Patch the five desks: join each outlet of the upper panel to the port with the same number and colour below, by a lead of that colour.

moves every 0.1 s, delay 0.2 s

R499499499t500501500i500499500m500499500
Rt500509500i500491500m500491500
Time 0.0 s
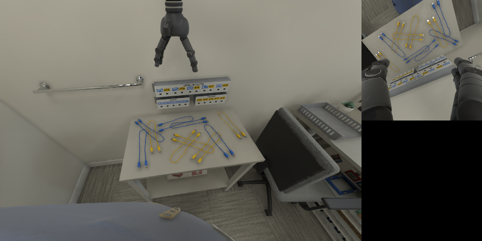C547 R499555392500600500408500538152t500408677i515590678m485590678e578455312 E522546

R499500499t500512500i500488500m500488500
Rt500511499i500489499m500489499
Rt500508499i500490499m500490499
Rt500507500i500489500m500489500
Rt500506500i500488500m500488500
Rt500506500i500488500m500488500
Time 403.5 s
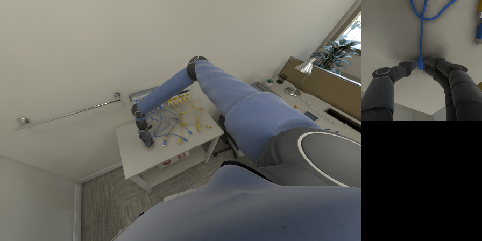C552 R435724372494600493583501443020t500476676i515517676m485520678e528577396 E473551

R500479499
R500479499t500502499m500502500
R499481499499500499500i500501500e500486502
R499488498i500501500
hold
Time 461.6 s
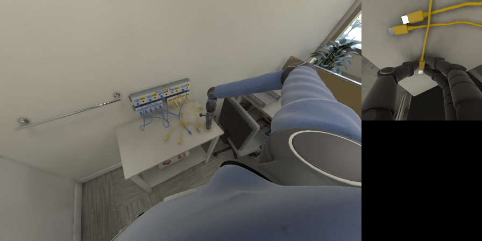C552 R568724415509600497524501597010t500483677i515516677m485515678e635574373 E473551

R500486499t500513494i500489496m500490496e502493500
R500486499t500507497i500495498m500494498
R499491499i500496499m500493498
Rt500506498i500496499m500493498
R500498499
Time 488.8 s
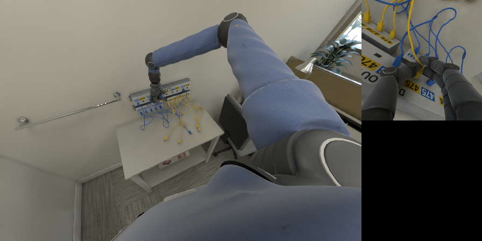C552 R456669443491598518446510416000t500488674i515508676m485514677e559539400 E473551

R507471482t500494502i500509501m500505501
R513475474500499499500t500499500i500501500m500501500
R519488469499492499500t500503500i500497500m500499500
R522504465498483499500e526498497
R523516467497476498500t500501500i500498500m500499500
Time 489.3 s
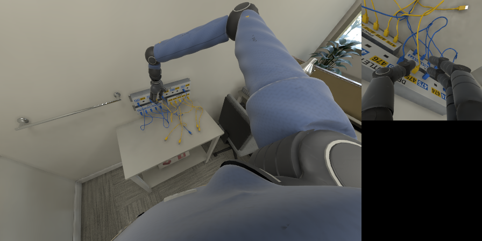C552 R461658433490598519449511414027t500475677i515525678m485524678e568532399 E473551

R521519471497471498500
R521522471497467497500
R524524467497464497500
R525527464498463497500
R527529463498462496500e518523499
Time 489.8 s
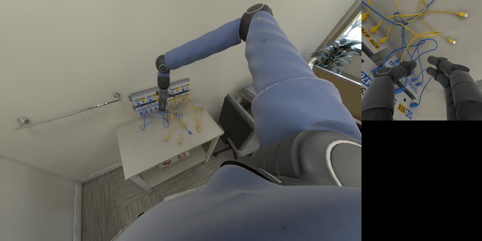C552 R472668418488599509495509401024t500476677i515523678m485523678e578533398 E473551

R527530462499462496500e515522499
R527531462499462496500e513523499
R526530463500462496500e512524499
R525527464500463496500e508524499
R522524469501463496500e508526499
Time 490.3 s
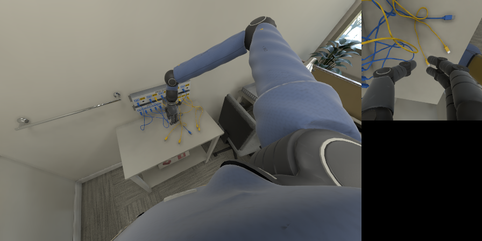C552 R488687397493600499566504425024t500476677i515523678m485523678e587545397 E473551

R519523472502464497500
R519525472502470498500
R520530470501476498500
R516532477501482498500e507531497
R509529486501488499500e508534496
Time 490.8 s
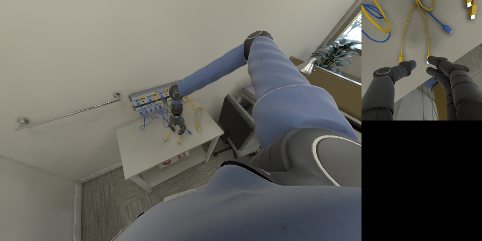C552 R500701382499600499597501475024t500476677i515523678m485523678e589555397 E473551

R505527493501494499500
R501522497
R499513498
R499503499500500501500
hold
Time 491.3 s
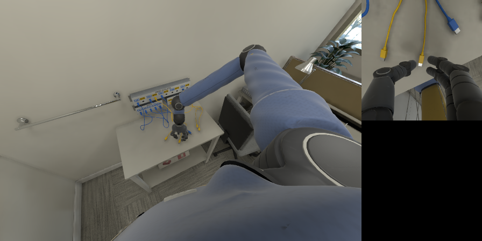C552 R502714378501600500599499486024t500476677i515523678m485523678e589566396 E473551

R500498498500500500500
hold
R499500499t500501500i500499500
R500508498500501500500t500504498i500497499m500497499
R502516497500502500500t500502500i500498500m500498500
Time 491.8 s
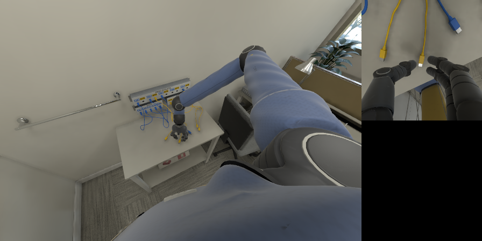C552 R502714378500600500599500487024t500476677i515523678m485523678e589566396 E473551

R502517497t500503499i500498499m500498499
R501515498t500505499i500496499m500496499
R500514498t500499500i500499500m500500501
R500513498t500498501i500501501m500501501
R500507499
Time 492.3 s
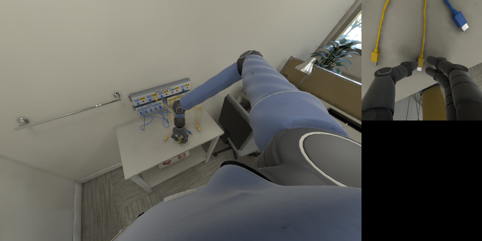C552 R503723378500600500599500485015t500481676i515519677m485519677e588572395 E473551

R500503499
hold
Rt500498501
R500502499t500496501i500503501m500502501
R500498499
R500494499t500495502i500504501m500503501
